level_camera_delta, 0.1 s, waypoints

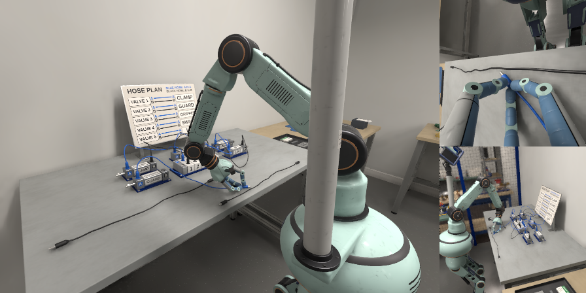R 94 461 757, 71 70 10, -69 72 -10, 6, tips 0 -18 146, 7 0 142, -8 0 142. Base. Camera 1321, 1 36 93, 100 -3 0

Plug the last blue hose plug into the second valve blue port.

R500434500501501515494t500500500i489498494m511499494 B500501500
